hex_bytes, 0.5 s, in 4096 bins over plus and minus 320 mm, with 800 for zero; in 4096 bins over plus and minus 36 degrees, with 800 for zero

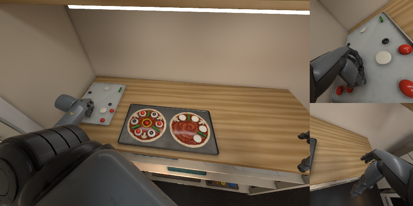R 446 358 129, 0 100 0, 71 0 71, 96, tips 17 -13 122, 29 106 123, 6 107 125, -18 107 121. L -398 589 459, 0 100 0, 24 0 -97, 7, tips 17 -29 107, 25 -61 109, 6 -44 70, -13 -41 62. Base. Head 38 48. Camera 1452, 0 74 67, 100 0 0

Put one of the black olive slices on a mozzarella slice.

80080080080080080000080080080080080080080080080080080080084A801763801800838F588008008008008087FE800800800800800800800800800800800
